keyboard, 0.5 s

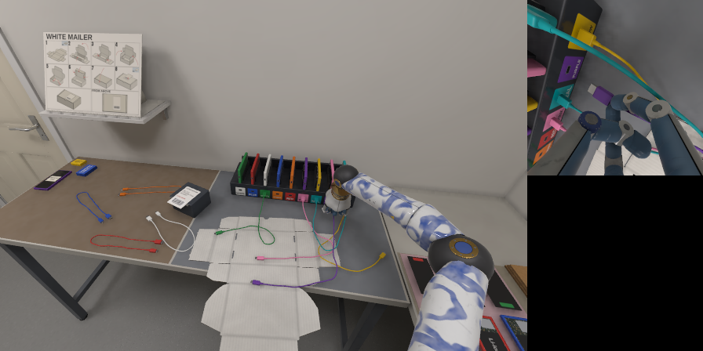R 272 657 655, 10 93 36, -21 38 -90, 10, tips 0 28 101, 6 0 143, -6 0 143. Base. Camera 721, 0 60 80, 100 0 0

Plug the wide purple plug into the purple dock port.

> d2 f8 w11 x10
